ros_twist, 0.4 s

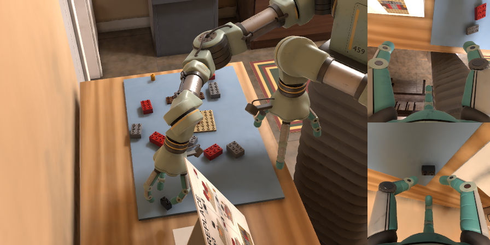R 709 -204 66, 34 -4 -94, 55 82 17, 51, tips 0 -33 147, 29 17 147, -29 17 147. L 482 -1 245, 0 0 -100, 0 -100 0, 142, tips 0 82 147, 71 -41 147, -71 -41 147. Base. Camera 1209 457 1066, -49 -55 -67, -72 69 -4

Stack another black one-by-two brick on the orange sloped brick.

right_twist: {linear: {x: 0.002, y: 0.000, z: -0.052}, angular: {x: 0.00, y: 0.00, z: 0.00}}
right_gripper: {position: 0.051}
right_thumb: {thumb_x: 0.000, thumb_y: 0.000, thumb_z: 0.000}
right_index: {index_x: 0.000, index_y: 0.000, index_z: 0.000}
right_middle: {middle_x: 0.000, middle_y: 0.000, middle_z: 0.000}
left_twist: {linear: {x: 0.000, y: 0.000, z: 0.000}, angular: {x: 0.00, y: 0.00, z: 0.00}}
left_gripper: {position: 0.142}
left_thumb: {thumb_x: 0.000, thumb_y: 0.000, thumb_z: 0.000}
left_index: {index_x: 0.000, index_y: 0.000, index_z: 0.000}
left_middle: {middle_x: 0.000, middle_y: 0.000, middle_z: 0.000}
cmd_vel: {linear: {x: 0.000, y: 0.000}, angular: {z: 0.000}}
